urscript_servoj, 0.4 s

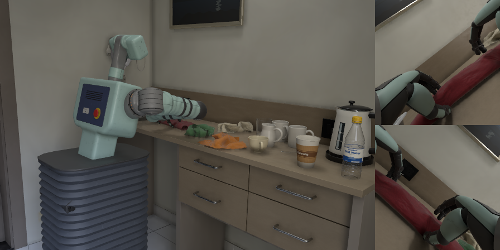R joints 92 20 -84 105 44 -124 152, 546 90 869, 62 12 -78, 79 -7 61, 39, tips 13 13 104, 17 67 106, 4 63 105. L joints 44 81 -47 130 7 -52 112, 559 231 866, 58 -23 -78, -79 7 -61, 33, tips 13 -16 105, 18 -64 106, 4 -58 106. Torso joints 146. Base. Camera -797 -1386 1259, 68 70 -20, 72 -70 2
servoj([1.6039, 0.3502, -1.4629, 1.8315, 0.7747, -2.1600, 2.6495]) # right
rq_move(132) # right
set_thumb([0.013, 0.013, 0.104]) # right
set_index([0.017, 0.067, 0.106]) # right
set_middle([0.004, 0.063, 0.105]) # right
servoj([0.7727, 1.4137, -0.8217, 2.2640, 0.1147, -0.9112, 1.9543]) # left
rq_move(152) # left
set_thumb([0.013, -0.016, 0.105]) # left
set_index([0.018, -0.064, 0.106]) # left
set_middle([0.004, -0.058, 0.106]) # left
set_torso([0.146])
set_base([0.000, 0.000, 0.0000])

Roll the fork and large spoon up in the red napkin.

servoj([1.6015, 0.3482, -1.4699, 1.8223, 0.7637, -2.1479, 2.6482]) # right
rq_move(174) # right
set_thumb([0.013, 0.020, 0.105]) # right
set_index([0.017, 0.058, 0.106]) # right
set_middle([0.004, 0.055, 0.105]) # right
servoj([0.7666, 1.3989, -0.8244, 2.2508, 0.0983, -0.9060, 1.9526]) # left
rq_move(199) # left
set_thumb([0.013, -0.023, 0.104]) # left
set_index([0.018, -0.054, 0.106]) # left
set_middle([0.004, -0.048, 0.106]) # left
set_base([0.000, 0.000, 0.0004])
